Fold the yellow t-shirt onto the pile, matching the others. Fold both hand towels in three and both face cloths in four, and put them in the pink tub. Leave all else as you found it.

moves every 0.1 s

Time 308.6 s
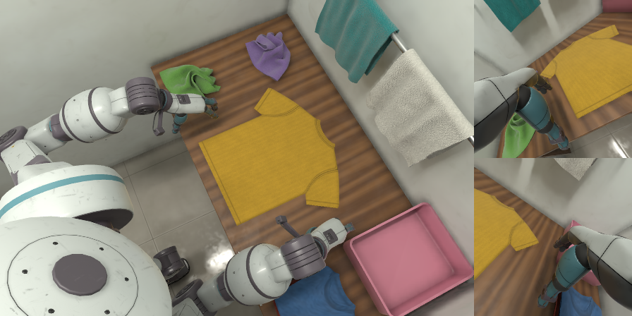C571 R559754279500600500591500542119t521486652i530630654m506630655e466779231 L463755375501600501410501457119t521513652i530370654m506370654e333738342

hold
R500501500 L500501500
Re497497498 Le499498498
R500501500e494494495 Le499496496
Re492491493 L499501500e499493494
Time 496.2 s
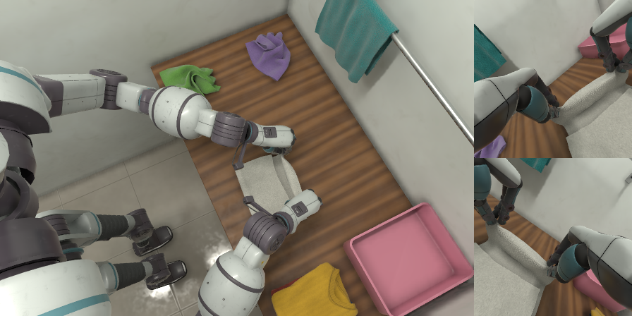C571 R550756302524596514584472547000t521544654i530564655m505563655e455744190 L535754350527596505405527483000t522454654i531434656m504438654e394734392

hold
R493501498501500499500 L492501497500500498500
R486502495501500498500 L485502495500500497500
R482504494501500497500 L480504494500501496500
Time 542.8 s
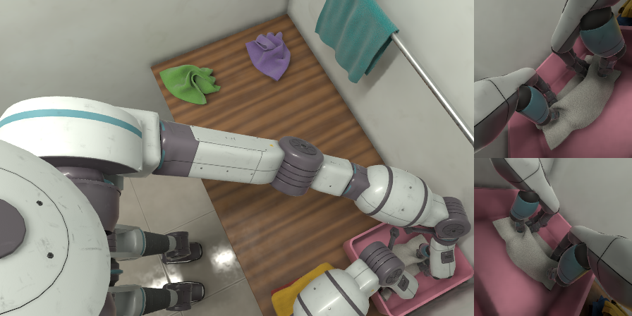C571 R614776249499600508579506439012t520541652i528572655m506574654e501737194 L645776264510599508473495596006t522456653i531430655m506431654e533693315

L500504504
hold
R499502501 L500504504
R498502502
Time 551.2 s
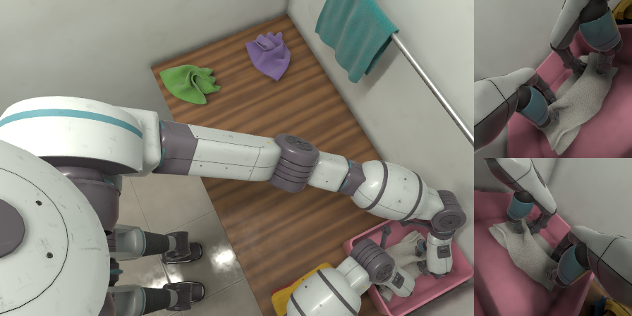C571 R613776250506600505580498440026t521535653i529579655m506582654e498738193 L645776266513599501478502597023t522462652i530421654m506417654e531696318

R500503501498500500500t502477500i502525499m500520500 Lt500529501i500474500m500480500
R500503501498500500500t501484500i501521499m500518500 L501501501498500501500t500522499i500480499
R500502501498500500500t500495500i501516498m500515500 L500502501498500501500t500514499i500487499
Rt499501500i501509499m500510500 Lt500509499
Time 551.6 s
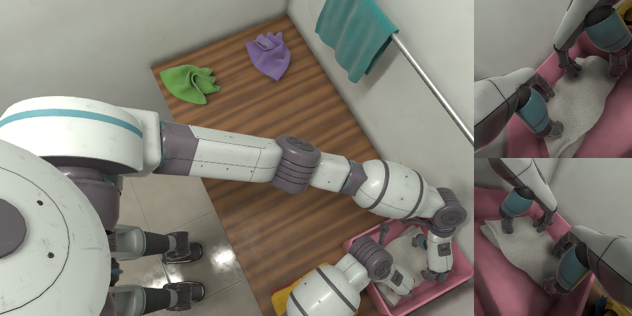C571 R613777251506600502580496440067t522516653i530604653m506603654e498738194 L645776266512599498478504597068t521487652i530396654m506403654e532695317

R500501500m500504500 Lt500501500
Rt500509500i500497501m500500501 L500501501t501487500i500507500m500502500
Rt501517498i499488501m500494500 Lt501475499i500515500m500505500
Rt502526496i499481500m500490500 Lt502466495i500522498m500509498
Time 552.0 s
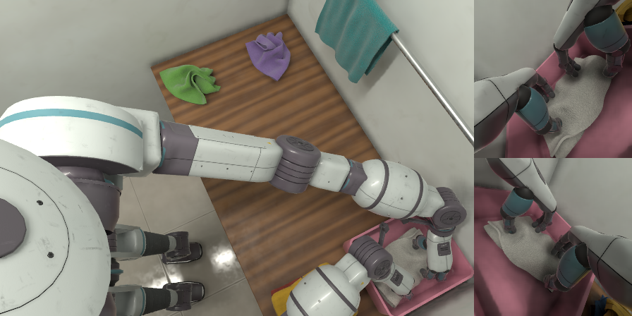C571 R613777251507600502580496440051t522529652i530599654m506602654e498738194 L645776266512599498477504597046t522472652i530405654m506406654e532695317

R500501500500500500500t502527494i499480498m500489499 Li500517498m500509498
Rt501516496i500487498m500491499 Lt501488498i500510499m500508499
Rt500503500i500495499m500494499 Lt500501502i500502501m500505501
Rt499495503i500499501m500497501 Lt499506503i500499501
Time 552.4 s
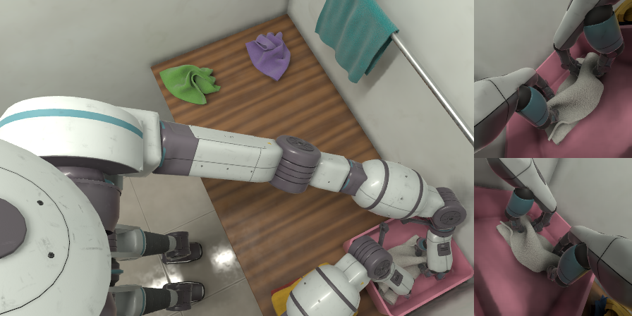C571 R613777250507600502580496440023t523546649i530586653m506591653e498738194 L645776266512599498477504597021t523457650i530417653m506415653e532695317

Rt499493503i500501501 Lt499506502i500499501m500502501
Rt499494502 Lm500502501
Rm500498500 Lt499504502i500499501
Rt500497501
Rt500497501i500501500m500499500 Lt500503501m500501500
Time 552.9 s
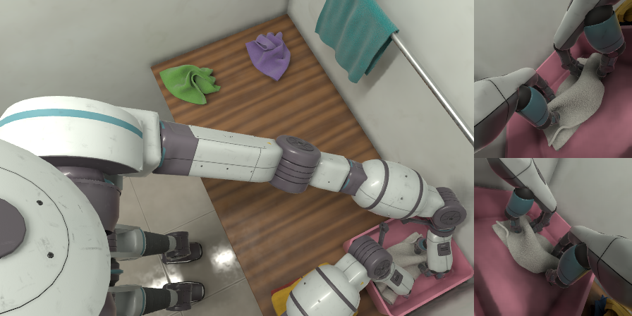C571 R613777251507600502580496440031t522537652i530587654m506590654e498738194 L645776266512599498477504597026t521463653i530416654m506417654e532695317

Rt500497501i500502500 Lm500502500
Ri500502501
Rt500498501
hold
Ri500501500
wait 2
R500501501 Lt500502500i500499500m500499500
R500501502t500494500i500505500m500503500 L500501501t500507501i500495501m500494501
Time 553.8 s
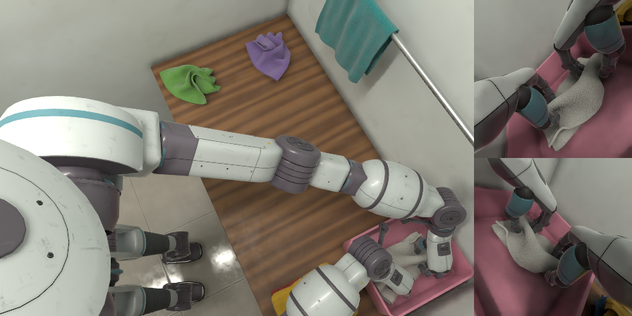C571 R613777251507600502580496440034t522534653i530588654m506590654e498738194 L645776266512599498477504597027t521464653i530416654m506418654e532695317

R499502502t500485500i500510500m500508500 L500501502t500515501i500489501m500487501
R499501502t500482500i500512501m500511501 Lt500518501i500486500m500484500
R499501502t500486500i500510501m500510501 L500501501t500516500i500488499m500487499
R500501502i500508500m500507501 L500501501t500512499i500492499m500491499
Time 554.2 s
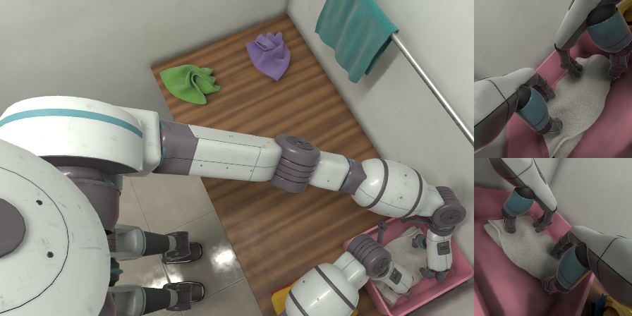C571 R613777252507600502580495440064t521516654i530600655m506601655e498738194 L644776267512599498477504597060t521482653i530401654m506401654e531695317

R500502502500500500500m500504500 L499501501i500495500m500496500
R500501503m500503500 L499500501t501506499m500500501
R499501503 L500501501t501503500m500501500
R499501503m500501500 L500500501t501499501m501500500
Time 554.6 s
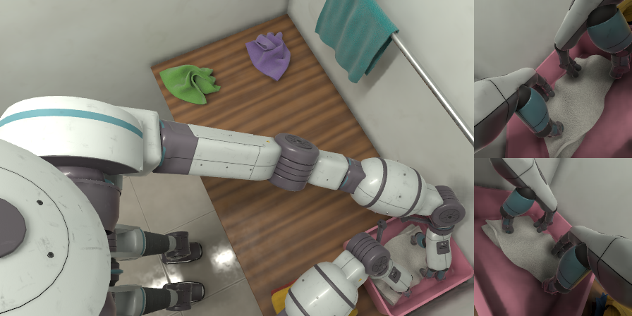C571 R612777252507600501580495440069t521515654i530604655m506604654e498738195 L644776267512599498477504597068t521487652i530398654m506400655e531696318

R499501503t500501500m500501500 L500500501t500491501i500504500m500501500
Rt500506500i500496500m500498500 Lt500486500i500508500m500503500
R499501502t500500499i500499500m500499500 L500501501t501481498i500511499m500505499
Rt500501500i500499500 Lt501487498m500505499
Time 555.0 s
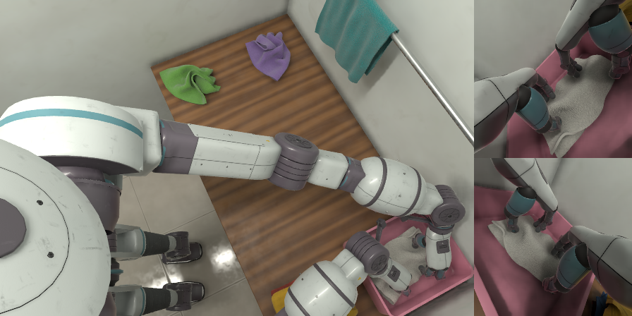C571 R612777253507600501580495440066t521517653i530603655m506604654e498738195 L644776268512599498477504597046t522471652i529406654m506403654e531696319

Rt500505500i500496500m500497500 Li500505500m500504500
Rt500510500i500493500m500496500 Lt500500501m500504500
Rt500508499 Lt499503501m500502500
Rm500496500 Lm500502500
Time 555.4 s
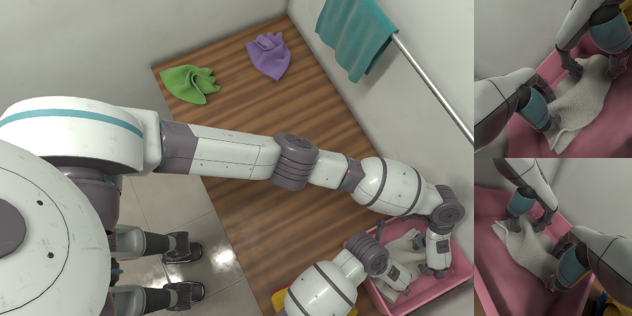C571 R612777253507600501580495440054t522525653i530598655m506601654e498738195 L644776268512599498477504597040t522469652i529409654m506407654e531696319

Ri500497500m500496500 Lm500502500
Rt500499500i500498500 L500501500
Lt500502500
Li500499500
Rt500499501 Lt500502501m500500501
R500501501t500494501i500504500m500503500 Lt500506501i500495501m500495501
R499501502t500486501i500511500m500509500 Lt500515501i500488501m500488501
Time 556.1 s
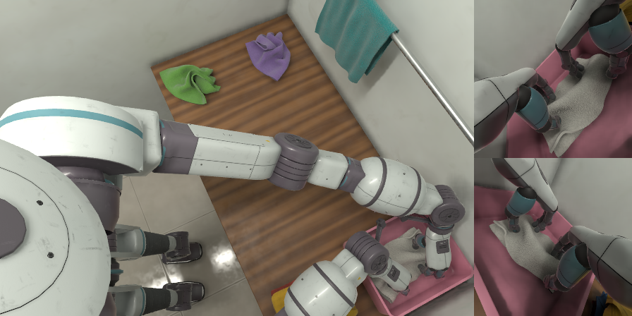C571 R612777253507600501580495440054t521523653i530596655m506598654e498738195 L644776268512599498477504597044t521473653i529408654m506408655e531696319

R499501503t500481500i500515500m500513500 L500501501t500520500i500483500m500483500
R499501503i500514500m500512500 Lt500518500i500486500
R500501502i500510499m500510500 L500501501t501514499i500489499
R500501502i500506499 Lt501510499m500496499
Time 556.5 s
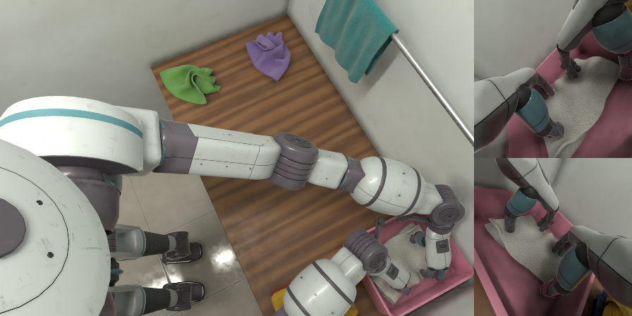C571 R611777254507600501580495440085t521506653i530611655m506611654e498739196 L644776268512599498477504597077t521490653i529392655m506393655e531696319

R499501502i500504500m500504500 L500501501t501508500i501495499m500497500
R499501503t500499500 L499501501
R499501503i500500501 Li501499500m500500501
R499500503i500499500m500499501 Lt500500501i500502500
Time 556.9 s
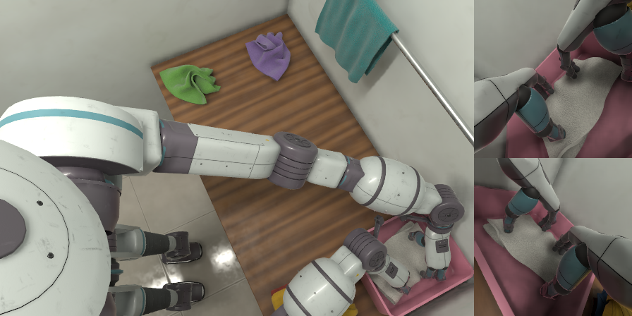C571 R611777255507600501580495440092t521504653i530616655m506617654e497739197 L644776268512599498477504597090t522498653i530387654m506389655e530696320

R499501503i500498500m500497501 Lt500489501i499508501m500503500
R499501502i500498500e502499499 L500501501t500480500i499514501m500506499
Ri500498500m500496500 Lt501471498i499518500m500509499
Ri500497500 Lt501477498i500515499m500508499
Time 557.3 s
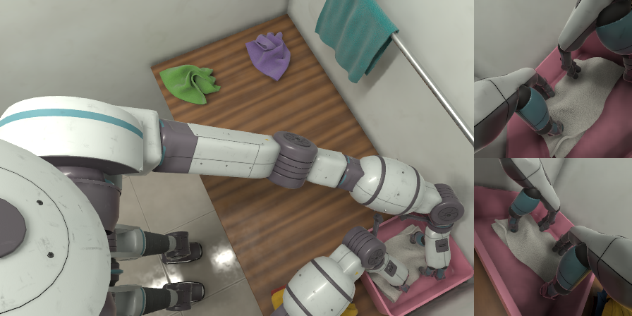C571 R610777256507600501580495440091t521503653i530614655m506614655e498739197 L644776269512599499477504597062t521481654i529400655m506396654e530696320

Lt501486498i500511499m500510500
Rm501497500 Lt500495499i500507499m500510500
L500500500t500501500m500509500
Ri501499500 Lm500506500
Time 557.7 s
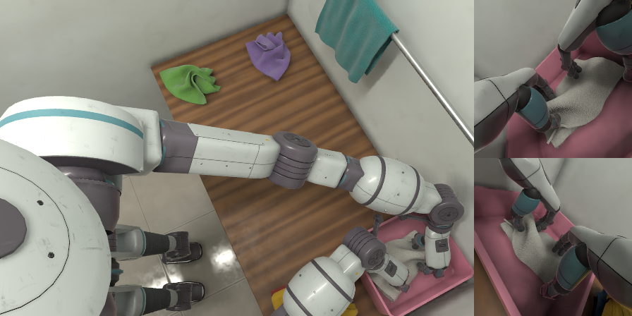C571 R610777256507600501580495440089t521503653i530612654m506612655e498739197 L644776268512599498477504597039t522468652i529411654m506406654e530696320

hold
Rm500499500 Lt500502501i500500501m500502500
Lt500502501
Rm499499500 Lt500502501
Ri499500500 Lm500501500
Lt500503500i501499500m500500501
Lt500510501i501491501m500491501
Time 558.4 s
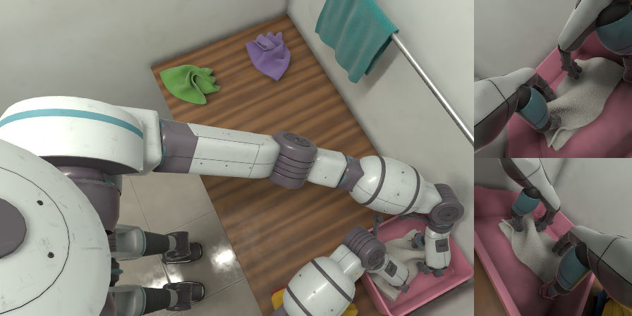C571 R610777256507600501580495440088t521503653i530611654m506612655e498739197 L644776268512599498477504597039t521471653i529412654m506411654e530696320

Ri500501500m500500499 Lt500520501i500481501m500481501
L500500500t500522500i500479500m500480500
Lt500519499i500484499m500486499
Rm500500501 Lt500513498
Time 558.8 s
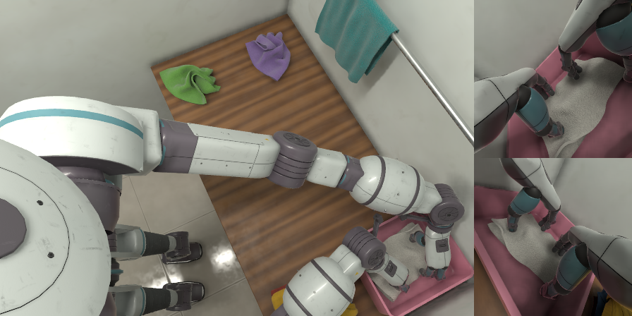C571 R610777256507600501580495440088t521503653i530612654m506612654e498739197 L644776268512599498477504597078t521491654i530393655m506393655e530696320

Lt501508499i500498500
hold
hold
Lt500501500
Lt500495501m500501500
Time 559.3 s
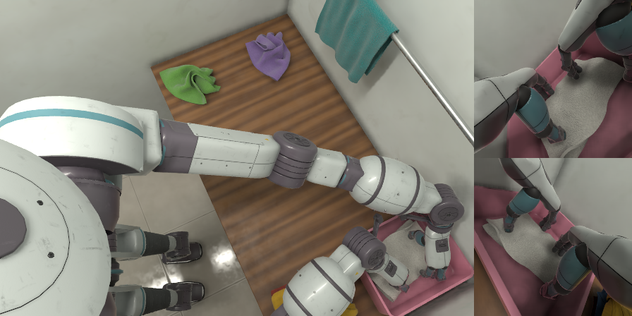C571 R610777256507600501580495440088t521503653i530612654m506612655e498739197 L644776268512599498477504597091t522500653i530388655m506389654e530696320

Ri500501501 Lt500490501i500503500m500502500
Lt500486501i500506500m500504500
Lt500488500i500506500m500504500
Rm500501500 Lt500493500m500504500
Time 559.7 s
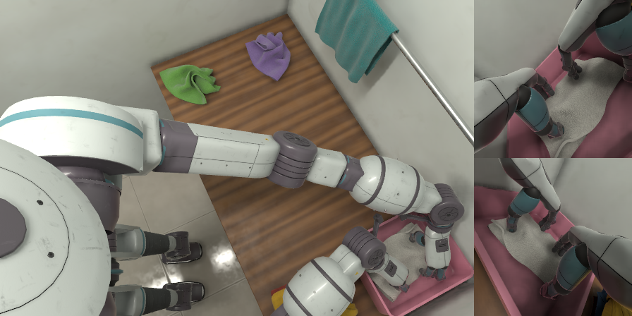C571 R610777256507600501580495440088t521503653i530612655m506612655e498739197 L644776268512599498477504597075t521489653i530393655m506392654e530696320

Ri500500499 Li500503500m500504500
Lm500504500
hold
Li500501500m500502500
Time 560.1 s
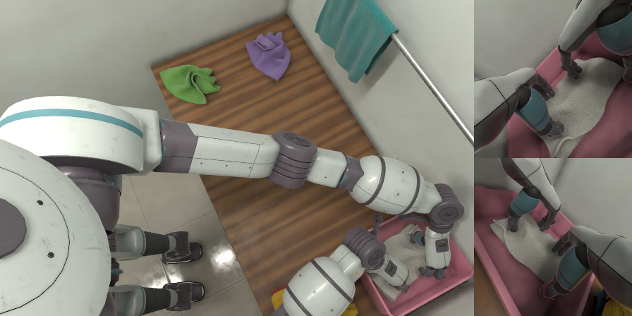C571 R610777256507600501580495440089t521503653i530613654m506612655e498739197 L644776268512599498477504597069t521486653i530396655m506397654e530696320

hold
Lt501500500
Lm500501500
Ri501500500
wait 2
R500493502i500499500 L500494501
R499484503 L499487502e500498512
R499478502 L499482503499500500500e499498516
